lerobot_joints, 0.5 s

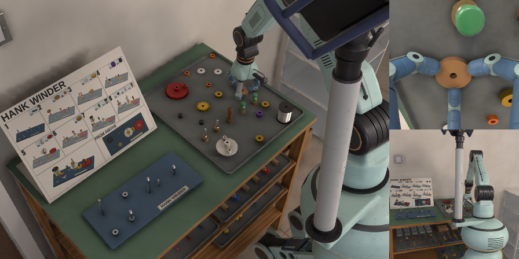R joints 9 35 106 3 30 -72, 452 -78 5, -1 0 -100, 49 87 0, 37, tips 0 -27 132, 22 14 132, -22 13 132. Torso joints 252. Base. Camera -310 821 1162, 49 -43 -76, -66 -75 0
{"j1.pos": 9.1, "j2.pos": 35.2, "j3.pos": 106.4, "j4.pos": 2.7, "j5.pos": 30.0, "j6.pos": -71.9, "grip.pos": 26, "thumb_x.pos": 0.0, "thumb_y.pos": -26.9, "thumb_z.pos": 132.4, "index_x.pos": 22.3, "index_y.pos": 13.7, "index_z.pos": 131.9, "middle_x.pos": -22.0, "middle_y.pos": 13.3, "middle_z.pos": 131.9, "t1.pos": 252.3, "forward.pos": 0.0, "left.pos": 0.0, "turn_left.pos": 0.0}

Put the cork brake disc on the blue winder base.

{"j1.pos": 5.0, "j2.pos": 26.5, "j3.pos": 108.8, "j4.pos": 1.3, "j5.pos": 36.1, "j6.pos": -62.6, "grip.pos": 15, "thumb_x.pos": 0.0, "thumb_y.pos": -21.1, "thumb_z.pos": 129.8, "index_x.pos": 15.9, "index_y.pos": 9.4, "index_z.pos": 128.5, "middle_x.pos": -16.3, "middle_y.pos": 9.1, "middle_z.pos": 128.6, "t1.pos": 252.4, "forward.pos": 0.0, "left.pos": 0.0, "turn_left.pos": 0.0}
